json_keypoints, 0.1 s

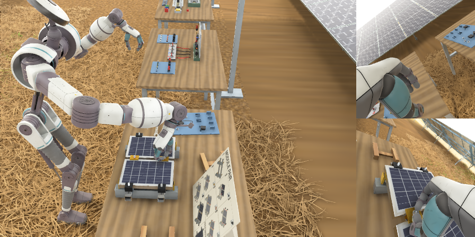R 721 -459 113, 1 0 -100, -67 -75 -1, 0, tips 23 43 133, 27 72 135, 9 55 79. L 444 524 291, 0 1 -100, -100 0 0, 40, tips 21 -28 153, 33 -89 155, 9 -88 155. Base. Camera 807 -1739 1232, -1 83 -56, 100 3 2
{"right": {"points": [720.0, -459.3, 232.9, 727.7, -451.5, 112.9, 714.1, -466.7, 112.8], "thumb": [23.4, 42.7, 133.2], "index": [27.0, 71.9, 135.0], "middle": [9.0, 55.2, 78.8]}, "left": {"points": [443.5, 523.1, 410.6, 414.1, 523.9, 290.5, 474.0, 523.8, 290.8], "thumb": [21.0, -28.1, 153.2], "index": [33.4, -88.8, 154.7], "middle": [8.6, -88.1, 154.7]}, "base": [0.0, 0.0, 0.000]}

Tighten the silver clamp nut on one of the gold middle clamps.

{"right": {"points": [721.5, -459.4, 233.9, 729.5, -452.1, 114.0, 716.2, -467.0, 113.9], "thumb": [25.9, 51.2, 129.7], "index": [28.5, 63.3, 130.5], "middle": [9.0, 55.2, 78.7]}, "left": {"points": [444.1, 523.0, 410.3, 414.8, 523.7, 290.1, 474.5, 523.6, 290.4], "thumb": [21.1, -28.2, 153.2], "index": [33.4, -89.0, 154.8]}, "base": [0.1, 0.1, 0.000]}
